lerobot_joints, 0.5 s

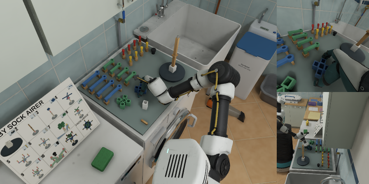R joints -29 122 114 37 -43 151, 558 -437 891, 37 19 -91, 45 -89 0, 84, tips 15 -3 124, 24 96 126, 6 96 125, -10 40 66, -21 39 60. Torso joints 232. Base. Camera 60 206 1901, 39 -48 -79, -78 -63 0
{"j1.pos": -28.5, "j2.pos": 121.7, "j3.pos": 114.1, "j4.pos": 36.7, "j5.pos": -43.1, "j6.pos": 150.7, "grip.pos": 87, "thumb_x.pos": 15.4, "thumb_y.pos": -2.8, "thumb_z.pos": 124.3, "index_x.pos": 23.9, "index_y.pos": 96.3, "index_z.pos": 125.5, "middle_x.pos": 6.2, "middle_y.pos": 96.0, "middle_z.pos": 125.3, "ring_x.pos": -9.6, "ring_y.pos": 40.3, "ring_z.pos": 66.0, "little_x.pos": -21.4, "little_y.pos": 39.3, "little_z.pos": 59.5, "t1.pos": 231.5, "forward.pos": 0.0, "left.pos": 0.0, "turn_left.pos": 0.0}

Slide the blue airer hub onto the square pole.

{"j1.pos": -28.5, "j2.pos": 121.7, "j3.pos": 114.1, "j4.pos": 36.7, "j5.pos": -43.1, "j6.pos": 150.6, "grip.pos": 68, "thumb_x.pos": 15.3, "thumb_y.pos": 8.0, "thumb_z.pos": 124.3, "index_x.pos": 23.9, "index_y.pos": 89.1, "index_z.pos": 125.5, "middle_x.pos": 6.2, "middle_y.pos": 86.1, "middle_z.pos": 125.3, "ring_x.pos": -9.6, "ring_y.pos": 40.3, "ring_z.pos": 65.4, "little_x.pos": -21.4, "little_y.pos": 39.3, "little_z.pos": 59.8, "t1.pos": 231.5, "forward.pos": -0.1, "left.pos": 0.1, "turn_left.pos": 0.0}
